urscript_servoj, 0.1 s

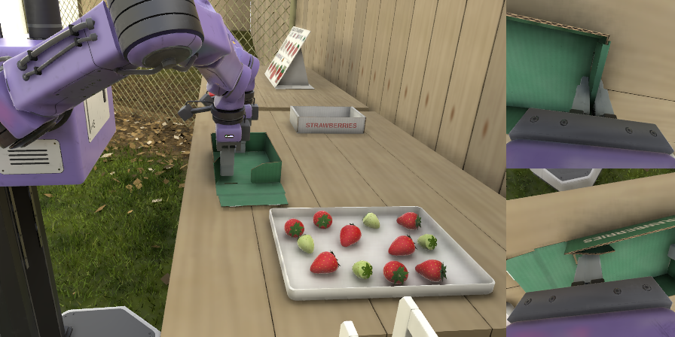R joints 123 31 60 119 -48 -69 94, 400 -43 24, 0 17 -99, 1 99 17, 0. L joints 139 24 37 113 -36 -65 74, 446 136 14, 0 4 -100, 0 100 4, 10. Torso joints 600. Camera 341 -865 364, 13 92 -38, 99 -13 3
servoj([2.1538, 0.5480, 1.0438, 2.0737, -0.8294, -1.2013, 1.6380]) # right
rq_move(255) # right
servoj([2.4242, 0.4127, 0.6467, 1.9794, -0.6234, -1.1397, 1.2896]) # left
rq_move(227) # left
set_torso([0.600])

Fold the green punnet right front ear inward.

servoj([2.1461, 0.4924, 1.0668, 2.0079, -0.7921, -1.2104, 1.6290]) # right
servoj([2.4198, 0.3961, 0.6461, 1.9710, -0.6181, -1.1518, 1.2951]) # left
rq_move(252) # left
